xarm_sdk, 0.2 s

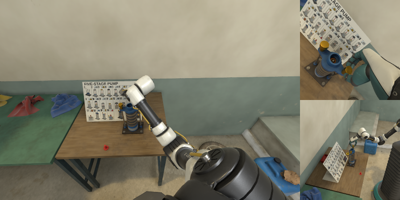R 519 -384 244, -1 -1 -100, 91 -41 0, 20, tips 16 29 124, 23 64 125, 6 64 125, -10 41 57, -21 40 52. Base. Head -42 41. Camera 54 -60 756, 57 -50 -65, -67 -75 0
arm.set_servo_cartesian([518.9, -383.6, 244.5, -179.9, 0.5, 66.0])
arm.set_gripper_position(176)
arm.move_thumb(16.0, 29.2, 123.9)
arm.move_index(23.3, 64.1, 124.7)
arm.move_middle(6.1, 64.0, 124.9)
arm.move_ring(-10.0, 40.6, 57.4)
arm.move_little(-21.4, 40.2, 52.3)
base.move(0.0, 0.0, 0.0)
head.move(-41.7, 40.6)

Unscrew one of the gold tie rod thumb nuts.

arm.set_servo_cartesian([519.6, -383.6, 244.8, -180.2, 0.0, 94.0])
arm.set_gripper_position(43)
arm.move_thumb(15.9, 45.1, 118.9)
arm.move_index(22.8, 58.6, 123.2)
arm.move_middle(6.1, 57.4, 122.4)
arm.move_ring(-10.4, 41.0, 57.2)
arm.move_little(-21.3, 41.1, 51.3)
base.move(0.0, -0.2, 0.0)
